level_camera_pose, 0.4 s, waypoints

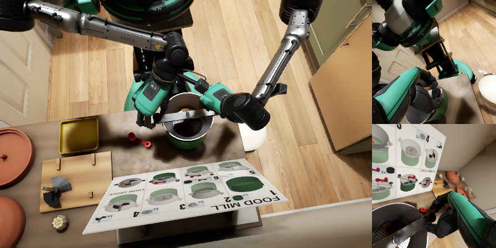R -83 658 272, 1 100 -1, -69 0 -72, 32, tips 15 23 124, 24 70 125, 6 70 125, -10 40 66, -21 40 59. L 94 659 302, 1 100 0, 51 0 -86, 32, tips 15 -23 124, 24 -70 125, 6 -70 125, -10 -40 66, -22 -39 59. Base. Camera 800, 0 93 36, 100 0 0
R479664318501600499431500428032t500500500i500500500m500500500r500500500l500500500 L524665325501600500551500414032t500500500i500500500m500500500r500500500l500500500 B500500500

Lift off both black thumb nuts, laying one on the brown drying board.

R479664318501600499431500428029t500502500i500498500m500498500l499500499 L524665325502600500551499414029t500497500i500501500m500502500
